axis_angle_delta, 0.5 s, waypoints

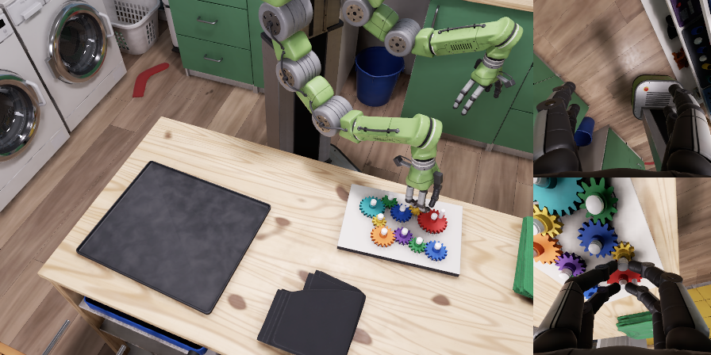R 605 -75 75, 25 6 -97, -24 97 0, 12, tips 18 -13 147, 18 16 147, -18 11 145, -18 -10 146. L 397 350 97, 0 0 -100, 0 -100 0, 126, tips 18 74 147, 18 -74 147, -18 -74 147, -18 74 147. Base. Camera 1037 -808 1148, -55 30 -78, 52 85 -4

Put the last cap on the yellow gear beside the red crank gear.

right position: 0.0 0.0 -0.9; rotation: 0.58 -0.79 -0.22 0.1; gripper: 0.0; thumb: 0.0 0.2 -0.1; index: 0.0 -0.2 -0.1; middle: 0.0 0.0 0.0; ring: 0.0 0.0 0.0
left position: 0.0 0.0 0.0
base: 0.0 0.0 0.0
